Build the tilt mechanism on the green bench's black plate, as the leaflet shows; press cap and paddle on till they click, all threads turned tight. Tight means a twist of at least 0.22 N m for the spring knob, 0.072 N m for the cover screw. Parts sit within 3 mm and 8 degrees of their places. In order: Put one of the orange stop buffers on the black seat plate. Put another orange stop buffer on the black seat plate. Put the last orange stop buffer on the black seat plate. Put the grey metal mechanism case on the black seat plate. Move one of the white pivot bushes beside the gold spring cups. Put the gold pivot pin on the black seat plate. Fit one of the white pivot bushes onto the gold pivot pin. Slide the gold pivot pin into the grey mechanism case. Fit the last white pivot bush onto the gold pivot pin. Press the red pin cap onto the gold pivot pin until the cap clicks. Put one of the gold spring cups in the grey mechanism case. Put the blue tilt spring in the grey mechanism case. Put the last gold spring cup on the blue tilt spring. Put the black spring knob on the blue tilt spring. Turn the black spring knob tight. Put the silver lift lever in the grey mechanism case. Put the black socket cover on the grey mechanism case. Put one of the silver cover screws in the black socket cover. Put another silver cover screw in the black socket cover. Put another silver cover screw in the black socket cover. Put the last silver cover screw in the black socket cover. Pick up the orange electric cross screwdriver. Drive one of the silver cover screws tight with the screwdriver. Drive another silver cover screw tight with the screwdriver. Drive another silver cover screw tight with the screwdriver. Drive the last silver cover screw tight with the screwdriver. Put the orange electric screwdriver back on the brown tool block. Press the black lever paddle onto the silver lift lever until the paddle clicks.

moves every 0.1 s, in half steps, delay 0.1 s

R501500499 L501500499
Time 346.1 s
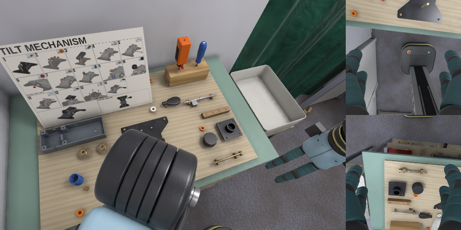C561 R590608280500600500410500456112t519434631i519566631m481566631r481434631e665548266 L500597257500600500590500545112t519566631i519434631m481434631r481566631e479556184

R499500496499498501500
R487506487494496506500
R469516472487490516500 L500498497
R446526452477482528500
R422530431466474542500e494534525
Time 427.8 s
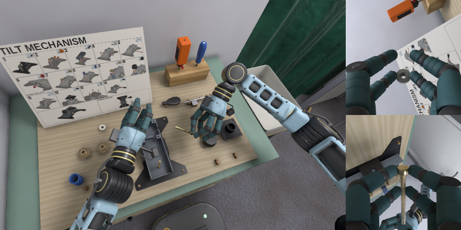C561 R531637310455550426544440433013t519485630i519514630m481509631r481490631e616619303 L490615319513495599448585511016t519516631i519484631m481483631r481517631e458637194

R394470518450508535500 L551486503548472542500
R417476513460508528500 L551516492525484523500
R446486506476506518500 L537524489510494510500
L520516492r500489496
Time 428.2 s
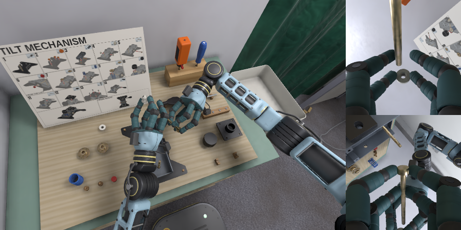C561 R515632312446520418553433448013t519485630i519514630m481509631r481490631e597618301 L498615318503476597432570520016t519516631i519484631m481483631r481517631e483651193

Lm500511496
hold
hold
Lr500489496
Lm500512496
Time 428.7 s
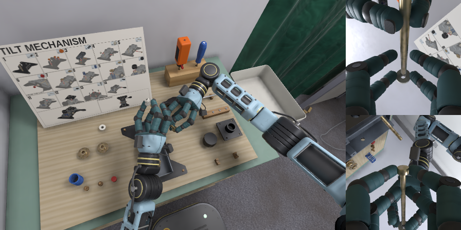C561 R514632313445519419553433449013t519485630i519514630m481509631r481490631e596618301 L499616318503475597431570520016t519516631i519484631m481483631r481517631e485652193

L504502499501498499500r500488496
L507506499
L507506499503498500500
hold
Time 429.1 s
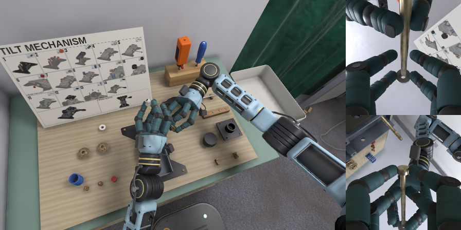C561 R514632313445519419553433449013t519485630i519514630m481509631r481490631e596618301 L499617318502474597431570520016t519516631i519484631m481483631r481517631e488652192

L503504497m500513496
L507506496
L510508493r500487496
L513510493
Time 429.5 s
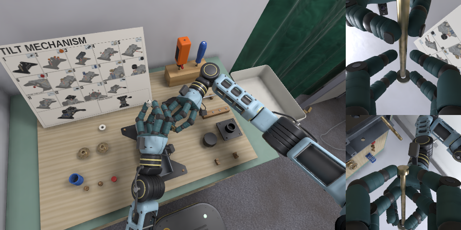C561 R514632313445519419553433449013t519485630i519514630m481509631r481490631e596618301 L500618318502474597431570520016t519516631i519484631m481483631r481517631e490653192

Ri500485494m500487495 L511510494m500513495
L511510494r500487495
L511510494
L511510494m500514495r500486495
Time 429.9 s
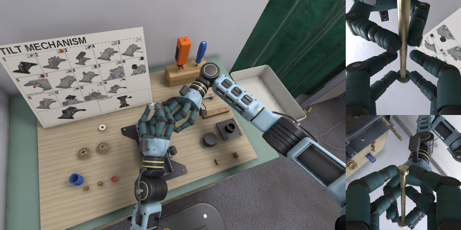C561 R514632313445519419553433449013t519486630i519514630m481509631r481490631e596618301 L502620317502474597431570520016t519516631i519484631m481483631r481517631e494653190

L508508494
hold
hold
hold
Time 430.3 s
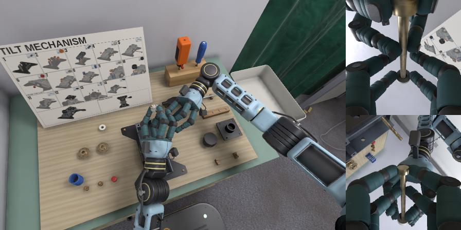C561 R514632313445519419553433449013t519486630i519514630m481509631r481490631e596618301 L503621317502474597431570520016t519516631i519484631m481483631r481517631e496653189

Lt500509500i500491500m500505496r500495496
Lm500503496r500497496
Lm500502496r500498496
Lm500501498r500499498
Lm500500499r500500499
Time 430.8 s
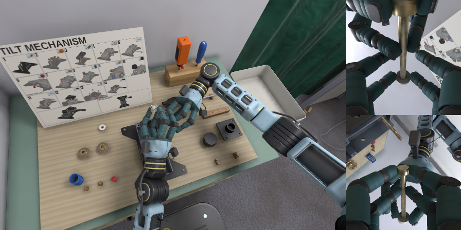C561 R514632312445519419553433449012t519485630i519514630m481509631r481490631e596618301 L503621317502474597431570520033t519525631i519476631m481482629r481518629e496653189

Lm500499500r500501500
Lm500498500r500502500
Lm500497501r500503501
Lm500496502r500505502
Lm500495502r500505502
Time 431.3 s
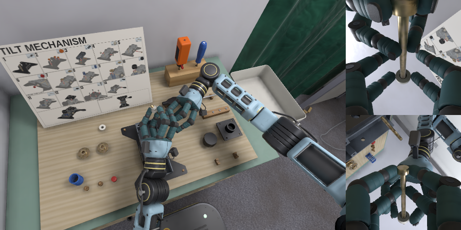C561 R514632313445519419553433449012t519485630i519514630m481509631r481490631e596618301 L503621317502474597431570520034t519525631i519475631m481479629r481520629e496653189

hold
hold
L501504479
L500510458
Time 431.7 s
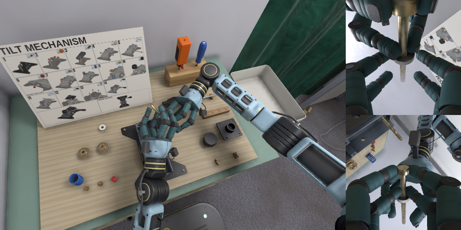C561 R514632313445519419553433449012t519485630i519514630m481509631r481490631e596618301 L503621316502474597431570520034t519525631i519475631m481475631r481524631e496653189

L500512446
L500512449
L501508465
hold
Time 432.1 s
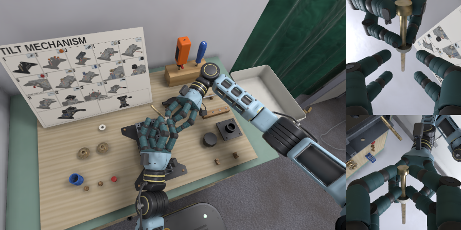C561 R514632312445519419553433449012t519485630i519514630m481509631r481490631e596618301 L503623307502474597431570520034t519525631i519475631m481475631r481525631e500651179

hold
hold
hold
R516508499517498489500 L494504497489510477500t500506500i500494500m500494500r500506500
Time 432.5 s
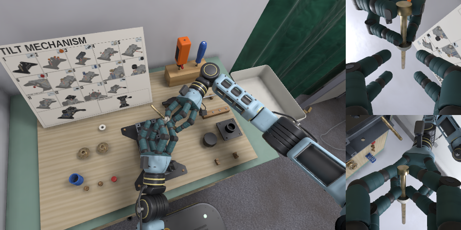C561 R514632313445519419553433449012t519485630i519514630m481509631r481490631e596618301 L503623307502474597431570520034t519525631i519475631m481475631r481525631e501651178

R530520499537498477500t500508497m500486493 L489508494477518452500t500513500i500487500m500487500r500513500
R545534500559496466500 L483512494466526432500
R554542500574494458500e572478524 L480514494462528422500r500509500
R561548499581492453500e568468526 L480514494458526418500
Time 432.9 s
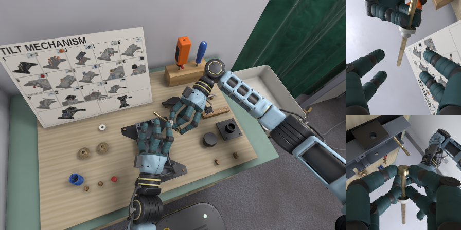C561 R521638313453551428543443431012t519485630i519514630m481509631r481490631e605616304 L500626307509489599463592514057t519537631i519464631m481464631r481536631e481647178

R562550497582490449500 L479514493453522417500
R562550497582488449500 L480514494452520415500
R559552497579488449500 L479516493451516417500
R555558499574488452500 L479516496449514415500
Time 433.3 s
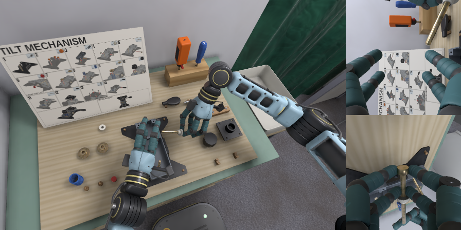C561 R533650314482593468535475409012t519485630i519514630m481509631r481490631e614611307 L496630306522512597520597484059t519538631i519463631m481463631r481538631e462636180

R549564499567490456500 L479516496446510418500
R534564497544492470500 L479514496444508418500
R517558497521496484500 L480514494442506419500
R506538497 L479516496439502419500
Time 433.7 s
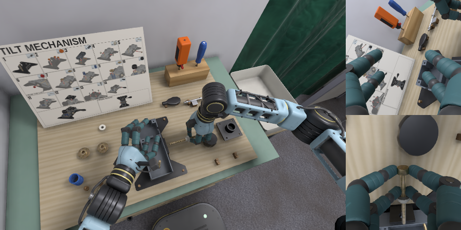C561 R539660314499600491536492407012t519485630i519514630m481509631r481490631e615610307 L493633305535527590556570457059t519538631i519462631m481463631r481538631e448621184

R503520500 L477516497438498421500
L476516496435496424500
L479514496434496425500
R503498497 L482514496432496426500
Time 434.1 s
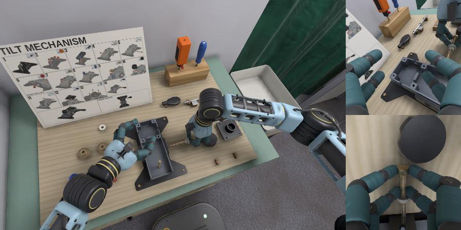C561 R539663314500600492536492407012t519485630i519514630m481509631r481490631e615611307 L489636304549539578579517441059t519538631i519462631m481463631r481538631e441610188

L482514496431494428500
L482514496427492432500
L482516496424492435500
L482516496421492438500
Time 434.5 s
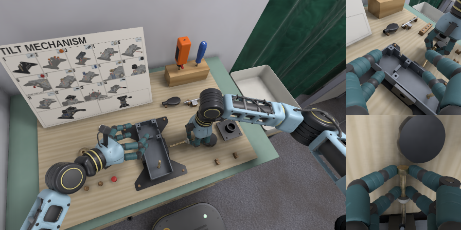C561 R539662314500600492536492407012t519485630i519514630m481509631r481490631e615611307 L485639303565545561576457451059t519538631i519462631m481462631r481538631e442615194

L482518496421490441500
L480518497418490443500
L482518496418490449500
L483514497424492455500
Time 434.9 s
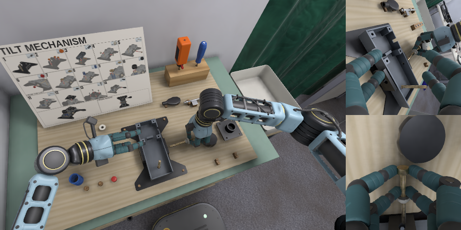C561 R539662314500600492536492407012t519485630i519514630m481509631r481490631e615611307 L482643303579545543554417487059t519538631i519462631m481462631r481538631e443618202

L487512499435494466500
L493508499459496479500
L499504499480498491500
L503500497494500497500
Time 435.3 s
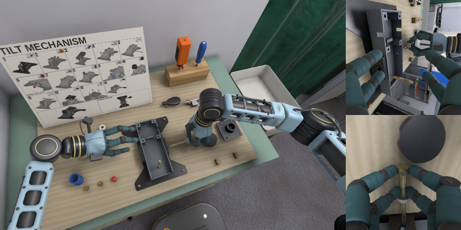C561 R539662314500600492536492407012t519485630i519514630m481509631r481490631e615611307 L480645302585542532540409514059t519538631i519462631m481462631r481538631e444619209

L503498497
hold
R500498500
R494496500503502497500
R487492499504502493500
